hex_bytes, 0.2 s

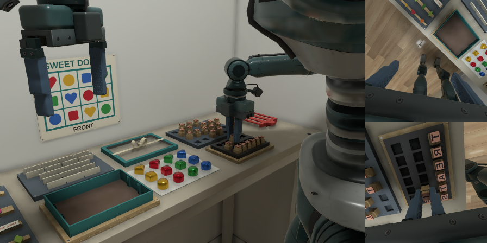R 152 346 880, -1 100 0, 66 0 -75, 17. L -156 103 431, 0 100 0, 34 0 94, 110. Base. Camera 398, 0 32 95, 100 1 0

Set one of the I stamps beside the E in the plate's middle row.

8117FD834800800800FFF800800800800800800000800800800
